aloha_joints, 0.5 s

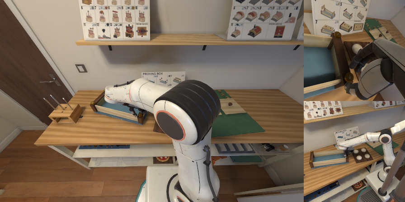R joints -44 15 106 -63 85 94, 511 250 1023, 0 0 -100, 54 -84 0, 42, tips 21 35 177, 33 98 178, 9 98 178, -14 57 94, -30 55 85. Torso joints 544. Base. Head 0 44. Camera 23 158 1615, 72 0 -69, 0 -100 0
[-0.772, 0.265, 1.857, -1.104, 1.478, 1.640, 0.31, 0.021, 0.035, 0.177, 0.033, 0.098, 0.178, 0.009, 0.098, 0.178, -0.014, 0.057, 0.094, -0.030, 0.055, 0.085, 0.544, 0.000, 0.000, 0.000, 0.001, 0.767]

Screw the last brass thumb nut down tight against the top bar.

[-0.773, 0.285, 1.875, -1.097, 1.440, 1.679, 0.31, 0.021, 0.034, 0.177, 0.033, 0.098, 0.178, 0.009, 0.098, 0.178, -0.014, 0.057, 0.093, -0.030, 0.055, 0.084, 0.544, 0.000, 0.000, 0.000, 0.002, 0.767]
